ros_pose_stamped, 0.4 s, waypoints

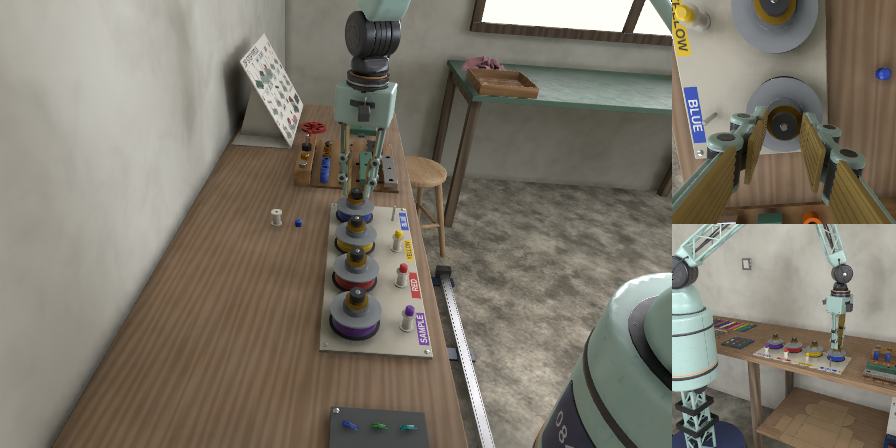R 386 -644 99, 0 0 -100, 98 -21 0, 36. Base. Camera 435 312 610, 0 -84 -55, -100 -4 6
pose: {position: {x: 0.3864, y: -0.6445, z: 0.0988}, orientation: {x: -0.777, y: -0.629, z: -0.001, w: 0.001}}
gripper: {position: 0.0360}
base: {forward: 0.0000, left: 0.0000, turn_left: 0.000}

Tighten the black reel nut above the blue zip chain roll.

pose: {position: {x: 0.3867, y: -0.6442, z: 0.0993}, orientation: {x: -0.773, y: -0.635, z: -0.001, w: 0.001}}
gripper: {position: 0.0190}
base: {forward: 0.0000, left: -0.0001, turn_left: 0.000}
